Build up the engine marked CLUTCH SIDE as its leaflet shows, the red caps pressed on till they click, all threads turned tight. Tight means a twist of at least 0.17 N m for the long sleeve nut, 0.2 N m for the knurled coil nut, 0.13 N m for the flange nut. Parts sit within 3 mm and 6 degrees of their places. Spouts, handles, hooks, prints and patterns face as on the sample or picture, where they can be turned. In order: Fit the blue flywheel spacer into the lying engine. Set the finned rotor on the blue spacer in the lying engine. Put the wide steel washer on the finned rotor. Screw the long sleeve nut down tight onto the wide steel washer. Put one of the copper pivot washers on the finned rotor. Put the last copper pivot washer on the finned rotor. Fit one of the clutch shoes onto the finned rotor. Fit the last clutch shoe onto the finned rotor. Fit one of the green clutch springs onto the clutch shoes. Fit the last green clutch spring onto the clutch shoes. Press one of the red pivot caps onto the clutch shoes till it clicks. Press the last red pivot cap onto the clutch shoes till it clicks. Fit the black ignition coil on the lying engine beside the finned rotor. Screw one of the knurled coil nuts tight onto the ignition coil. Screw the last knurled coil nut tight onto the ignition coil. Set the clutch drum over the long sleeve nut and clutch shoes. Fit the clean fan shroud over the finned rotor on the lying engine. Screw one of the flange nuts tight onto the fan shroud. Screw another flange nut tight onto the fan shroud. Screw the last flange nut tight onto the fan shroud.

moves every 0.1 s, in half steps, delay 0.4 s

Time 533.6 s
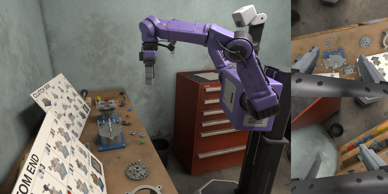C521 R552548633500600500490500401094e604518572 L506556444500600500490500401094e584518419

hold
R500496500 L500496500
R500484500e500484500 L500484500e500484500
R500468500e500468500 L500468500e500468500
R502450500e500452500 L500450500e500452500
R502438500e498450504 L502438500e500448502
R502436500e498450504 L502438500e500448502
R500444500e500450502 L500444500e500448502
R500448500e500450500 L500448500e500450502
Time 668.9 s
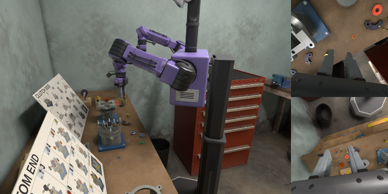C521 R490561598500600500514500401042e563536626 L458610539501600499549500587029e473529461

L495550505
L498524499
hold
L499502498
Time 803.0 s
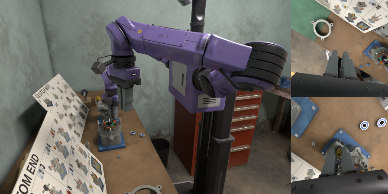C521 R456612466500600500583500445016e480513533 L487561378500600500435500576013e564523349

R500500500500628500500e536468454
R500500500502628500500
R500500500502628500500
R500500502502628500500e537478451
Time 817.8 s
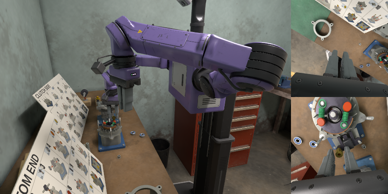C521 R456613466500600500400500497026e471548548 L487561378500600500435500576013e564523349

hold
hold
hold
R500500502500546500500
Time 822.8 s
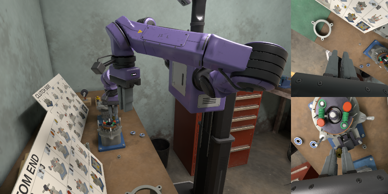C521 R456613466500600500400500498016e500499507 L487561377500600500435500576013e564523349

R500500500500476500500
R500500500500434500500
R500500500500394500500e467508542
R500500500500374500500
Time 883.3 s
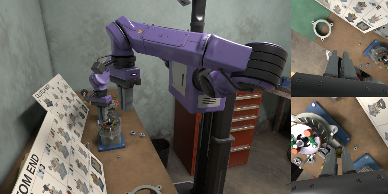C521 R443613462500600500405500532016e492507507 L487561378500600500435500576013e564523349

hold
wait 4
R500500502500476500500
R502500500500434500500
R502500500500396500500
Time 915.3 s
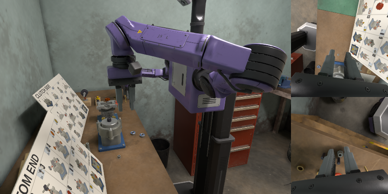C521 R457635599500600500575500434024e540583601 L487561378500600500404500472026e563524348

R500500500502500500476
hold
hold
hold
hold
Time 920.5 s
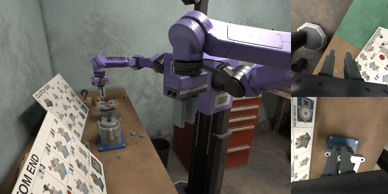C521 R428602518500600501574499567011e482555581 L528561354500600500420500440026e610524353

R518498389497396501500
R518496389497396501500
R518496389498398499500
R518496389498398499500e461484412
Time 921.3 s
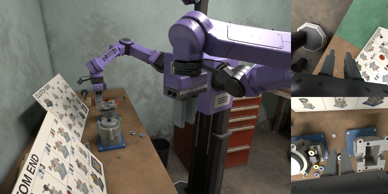C521 R434601480500600501458499591011e464527555 L528561354500600500420500440026e610524353

R515498412498418499500
R510498431498438499500
R507498459497462501500
hold
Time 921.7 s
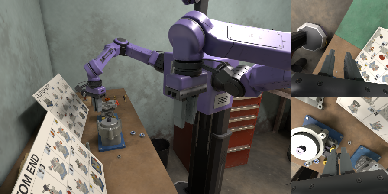C521 R438601458500600500409500542011e457526535 L528561354500600500420500440026e610524353

R499498497
hold
hold
R497510498
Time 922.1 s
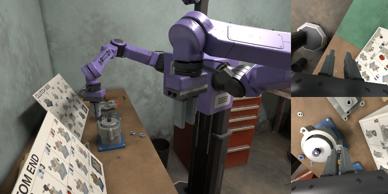C521 R440601447500600500400500507011e456527527 L528561354500600500420500440026e610524353

R496518495
R497526498
R498526499
R500524500
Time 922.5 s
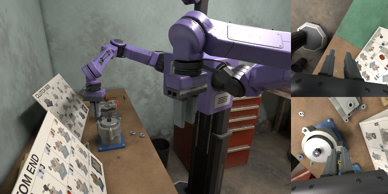C521 R440601447500600500400500506011e456527527 L528561354500600500420500440026e610524353

R500522500e495516497
R500522500
R500520500
hold
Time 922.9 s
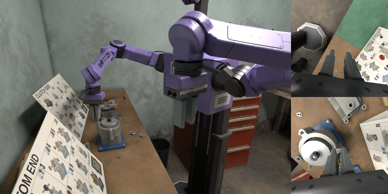C521 R439605446500600500400500506011e455529526 L528561354500600500420500440026e610524353

hold
hold
R499510502
R499498502
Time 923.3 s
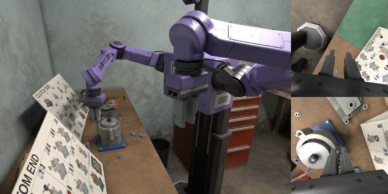C521 R439607446499600500400499506011e455530526 L528561354500600500420500440026e610524353

R499488502
R501478503
R502478501
hold
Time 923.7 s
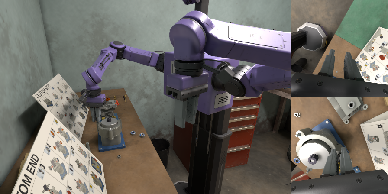C521 R439607446499600500400499506011e455530526 L528561354500600500420500440026e610524353

hold
hold
hold
R500508500
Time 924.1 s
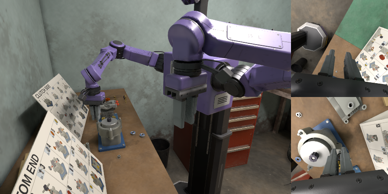C521 R439604446500600500400500506011e455529527 L528561354500600500420500440026e610524353

R500514500
R500520500
R500522500
R500520500
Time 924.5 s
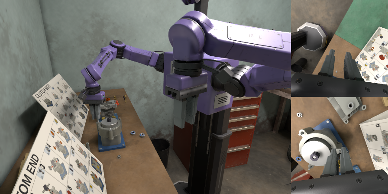C521 R439604446500600500400500506011e455529526 L527561354500600500420500440026e610524353

R500518500
R499520502
hold
hold
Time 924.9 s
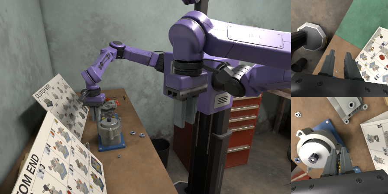C521 R439607446500600500400500506011e455530526 L528561354500600500420500440026e610524353

hold
hold
R499508502
R499498502
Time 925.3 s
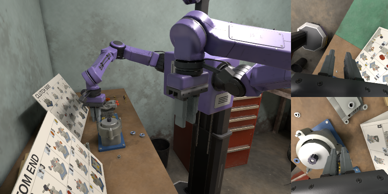C521 R439607446499600500400499506011e455530526 L528561354500600500420500440026e610524353

R499488502
R499478502
R502478501
hold
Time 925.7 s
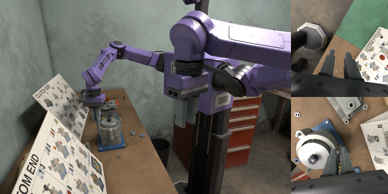C521 R439607446499600500400499506011e455530526 L528561354500600500420500440026e610524353

hold
hold
hold
R500508500
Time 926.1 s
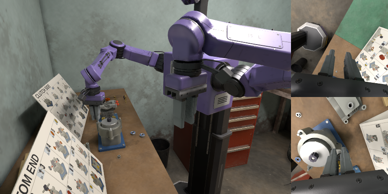C521 R439604446500600500400500506011e455529526 L527561354500600500420500440026e610524353

R501514498
R501520498e496516495
R501520498
R500520500
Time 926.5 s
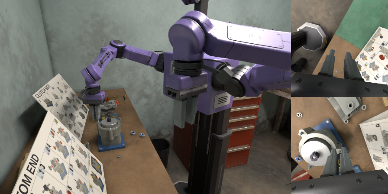C521 R439604446500600500400500506011e455529526 L527561354500600500420500440026e610524353

R500518500
hold
R499520502501500498500
hold
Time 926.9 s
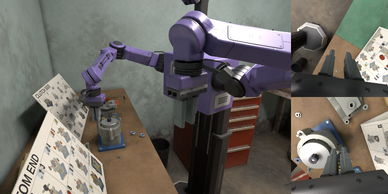C521 R439607446500600500400500506011e455531526 L528561354500600500420500440026e610524353

hold
hold
R499508502
R499498502
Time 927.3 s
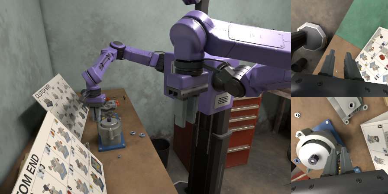C521 R439607446499600500400499506011e455531525 L528561354500600500420500440026e610524353

R499486502
R499476502
R502478501
hold
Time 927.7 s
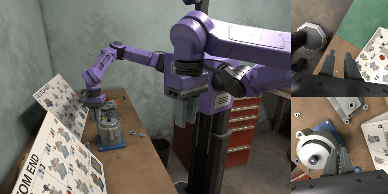C521 R439607446500600500400500506011e455531525 L528561354500600500420500440026e610524353

hold
hold
hold
R499508502
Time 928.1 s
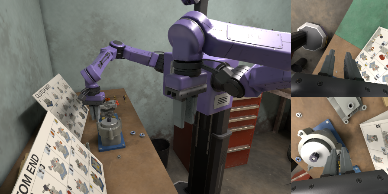C521 R439604446500600500400500506011e455529526 L527561354500600500420500440026e610524353

R499514502
R499520502
R500520500
R500520500
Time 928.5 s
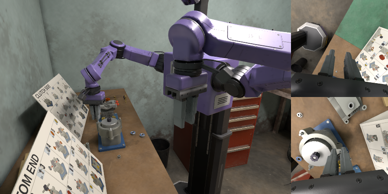C521 R439604446500600500400500506011e455529526 L527561354500600500420500440026e610524353

R500518500
R500518500
hold
hold
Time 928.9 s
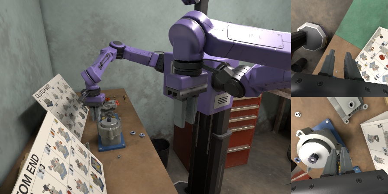C521 R439607446500600500400500506011e455530526 L528561354500600500420500440026e610524353

R496504500
hold
R496502500500500500510
R496502500500500500506
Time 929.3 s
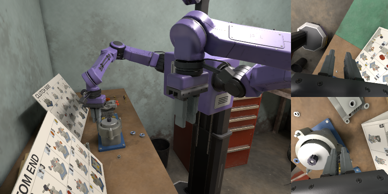C521 R440609446500600501400500506011e455531525 L528561354500600500420500440026e610524353

hold
hold
R502500501
R501498510
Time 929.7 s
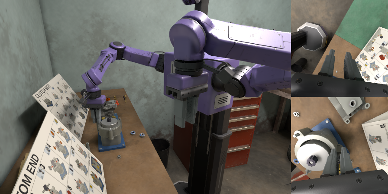C521 R440609446500600500400500506016e455531525 L528561354500600500420500440026e610524353

R503498518
R501498517
R503498511
hold
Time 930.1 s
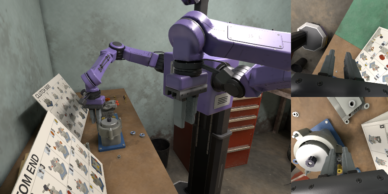C521 R439609446500600500400500506017e455531526 L528561354500600500420500440026e610524353

hold
hold
R500500500500500500483
hold
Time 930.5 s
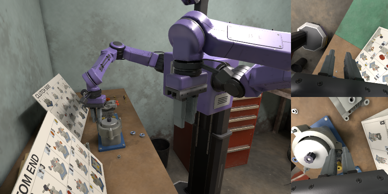C521 R439609449500600500400500506017e455531528 L528561354500600500420500440026e610524353

hold
hold
R497500501
hold
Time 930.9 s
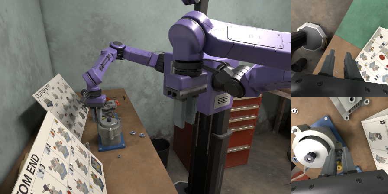C521 R440609449500600500400500506016e455531528 L528561354500600500420500440026e610524353

hold
R497500501500546500500e501494498
R497500501500592500500
R497500501500626500500
R497500501502634501500e510466488
R497500501502634501500
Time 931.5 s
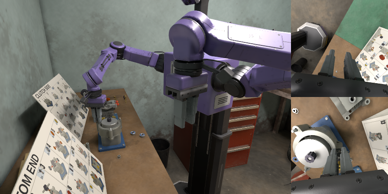C521 R440609449500600500400500507011e455531528 L528561354500600500420500440026e610524353

R497502501502634501500
R498502499502634501500
R498502499502634501500e517460477
R498502499502634501500
